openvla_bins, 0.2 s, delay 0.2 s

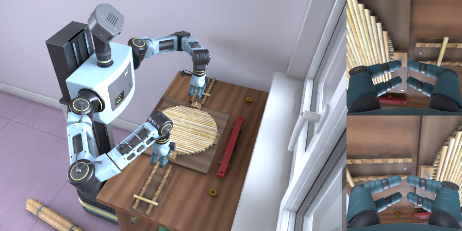R -40 175 1227, 2 67 74, 37 -69 62, 8, tips 19 -12 109, 19 12 109, -19 12 109, -19 -12 109. L 116 -94 1503, -3 76 65, 37 -60 71, 8, tips 19 12 109, 19 -12 109, -19 -12 109, -19 12 109. Base. Camera 1048, 1 -71 -70

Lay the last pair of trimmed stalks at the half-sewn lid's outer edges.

113 151 105 126 127 129 19 128 128 128 128 128 128 128 128 128 128 128 128 135 116 147 131 130 127 19 128 128 128 128 128 128 128 128 128 128 128 128 128 128 128
